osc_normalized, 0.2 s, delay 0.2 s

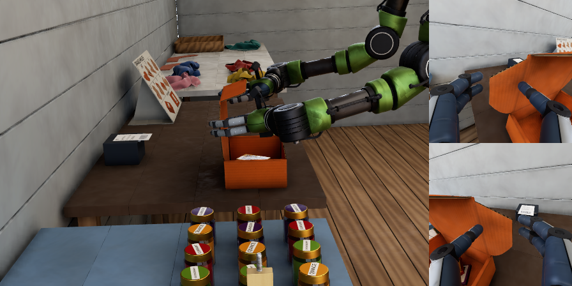R 668 -164 972, 88 44 -18, 45 -89 0, 60, tips 0 -39 145, 12 38 146, -12 38 146. L 668 169 972, 88 -44 -17, -45 -89 0, 60, tips 0 39 146, 12 -38 146, -12 -38 147. Base. Camera 578 1594 1326, 8 -96 -27, -100 -7 -5

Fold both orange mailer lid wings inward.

[-0.050, 0.032, 0.010, -0.001, -0.005, -0.304, 0.05, 0.000, 0.000, 0.000, 0.000, 0.000, 0.000, 0.000, 0.000, 0.000, -0.054, -0.031, 0.006, 0.002, 0.002, 0.305, 0.05, 0.000, 0.000, 0.000, 0.000, 0.000, 0.000, 0.000, 0.000, 0.000, 0.000, 0.000, 0.000]
